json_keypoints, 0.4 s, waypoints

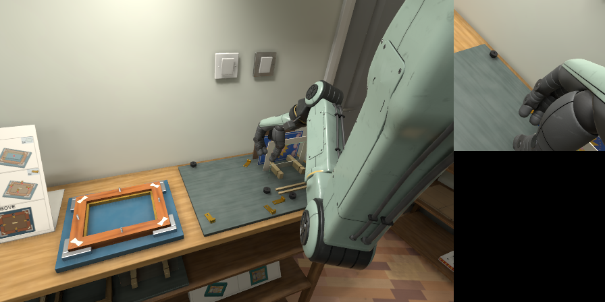R 508 -238 163, 4 2 -100, 100 7 4, 24, tips 20 34 149, 31 78 150, 8 78 150, -13 48 80. Base. Camera 6 258 588, 71 -48 -52, -53 -85 5
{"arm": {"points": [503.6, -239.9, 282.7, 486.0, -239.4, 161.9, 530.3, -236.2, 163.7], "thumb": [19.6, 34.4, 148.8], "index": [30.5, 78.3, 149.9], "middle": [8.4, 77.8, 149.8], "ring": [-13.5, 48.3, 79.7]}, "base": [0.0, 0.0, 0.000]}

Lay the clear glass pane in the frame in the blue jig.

{"arm": {"points": [499.9, -341.2, 304.4, 490.9, -339.8, 183.4, 526.5, -342.8, 186.0], "thumb": [19.7, 37.3, 148.6], "index": [30.5, 73.4, 149.4], "middle": [8.4, 73.4, 149.7], "ring": [-13.5, 48.3, 80.5]}}
